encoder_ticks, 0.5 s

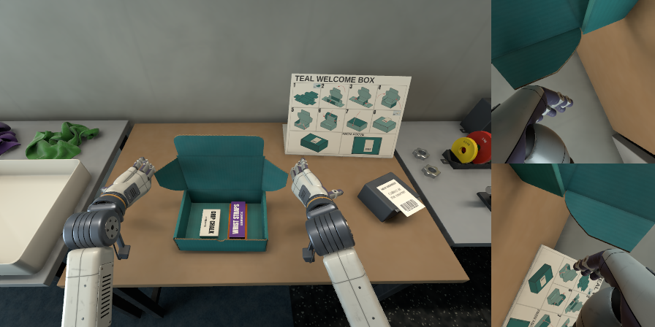R joints 0 9 -25 123 -23 -56 -49, 536 -150 162, 73 -56 -39, 59 81 -7, 96, tips 15 -12 123, 21 106 124, 4 107 125, -13 107 121, -28 104 102. L joints -13 4 17 129 12 -49 -83, 491 374 161, 61 69 -39, -72 69 7, 96, tips 15 12 123, 21 -106 124, 4 -107 125, -13 -107 122, -27 -101 104. Torso joints 741. Base. Head 6 48. Camera 128 8 671, 66 7 -74, 10 -99 0
2044,2154,1759,3449,1790,1409,1490,96,15,-12,123,21,106,124,4,107,125,-13,107,121,-28,104,102,1904,2093,2238,3517,2190,1494,1105,96,15,12,123,21,-106,124,4,-107,125,-13,-107,122,-27,-101,104,741,0,0,2048,2115,2595

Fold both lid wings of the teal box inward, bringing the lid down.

2073,2163,1726,3432,1774,1391,1526,96,15,-12,123,22,106,124,4,107,125,-12,107,121,-28,104,103,1913,2090,2221,3518,2167,1488,1119,96,15,12,123,21,-105,125,4,-107,125,-12,-106,122,-29,-104,102,741,0,0,2048,2116,2595
